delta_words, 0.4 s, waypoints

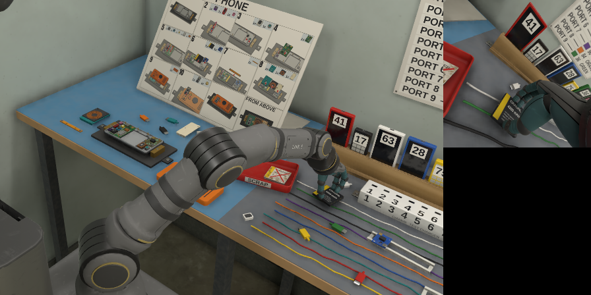R 325 774 970, 3 100 -1, 80 -2 61, 38, tips 11 14 104, 19 66 105, 3 62 105. Base. Camera 804, 4 56 83, 100 -7 0

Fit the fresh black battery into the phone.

R left 10 up 39 away 4 close 15t502512498i499491498m500500499
